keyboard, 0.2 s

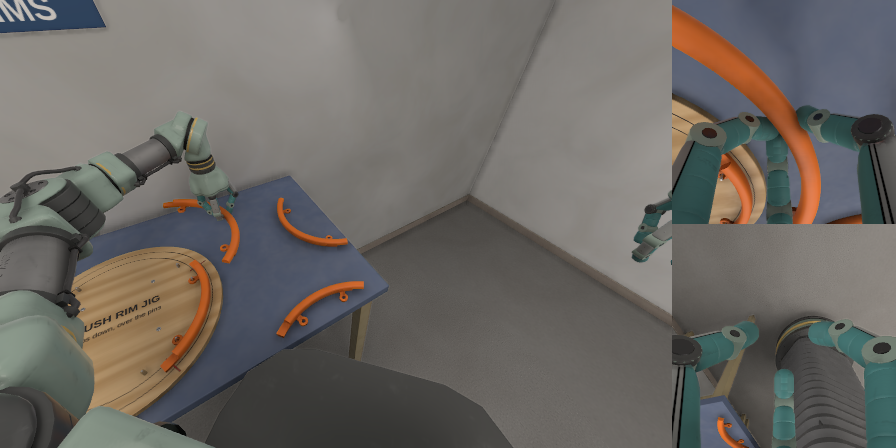R 549 332 285, 0 100 0, -23 0 -97, 46, tips 0 -32 147, 27 16 147, -27 16 147. L -326 478 549, 0 100 1, 64 -1 77, 11, tips 0 19 145, 6 -10 141, -5 -10 141. Base. Camera 569, 0 69 73, 100 0 0

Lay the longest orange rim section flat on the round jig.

L> a48 r1 s22 q12
